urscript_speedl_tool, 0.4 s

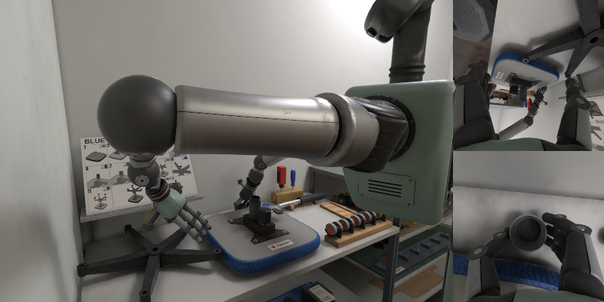R 75 532 1261, -29 88 37, 79 0 61, 52, tips 0 -36 145, 23 31 147, 0 34 147, -23 31 147. L -132 345 691, 33 84 43, -80 0 60, 126, tips 0 76 145, 23 -74 147, 0 -74 147, -23 -74 147. Base. Camera 568, 0 17 99, 100 2 0

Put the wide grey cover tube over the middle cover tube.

speedl(in_tool([0.000, 0.000, 0.000, 0.00, 0.00, 0.00]), a=5) # right
rq_move(185) # right
set_thumb([0.000, 0.020, -0.004]) # right
set_index([0.000, -0.011, -0.002]) # right
set_middle([0.000, -0.017, -0.003]) # right
set_ring([0.000, -0.011, -0.002]) # right
speedl(in_tool([0.000, 0.000, 0.000, 0.00, 0.00, 0.00]), a=5) # left
rq_move(0) # left
set_thumb([0.000, 0.000, 0.000]) # left
set_index([0.000, 0.000, 0.000]) # left
set_middle([0.000, 0.000, 0.000]) # left
set_ring([0.000, 0.000, 0.000]) # left
set_base([0.000, 0.000, 0.000])
